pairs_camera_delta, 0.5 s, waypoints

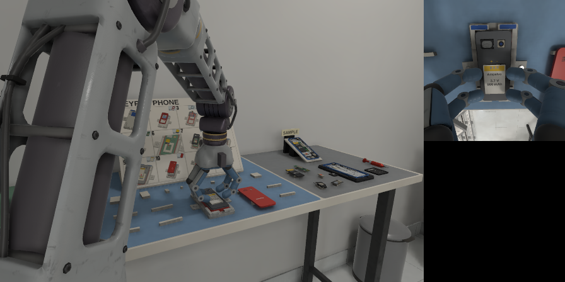R 3 147 661, -2 96 28, 91 -9 40, 32, tips 18 -24 131, 18 24 131, -18 25 131, -18 -24 131. Base. Camera 323, 0 -97 -23

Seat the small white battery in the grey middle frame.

position x=-10 y=-13 z=+20 rotation rx=+16.7 ry=-1.8 rz=+7.1 grip=-12 thumb thumb_x=+0 thumb_y=+5 thumb_z=-1 index index_x=+0 index_y=-9 index_z=+0 middle middle_x=+0 middle_y=-9 middle_z=+0 ring ring_x=+0 ring_y=+9 ring_z=+0 | base forward=+0 left=+0 turn_left=+0.0
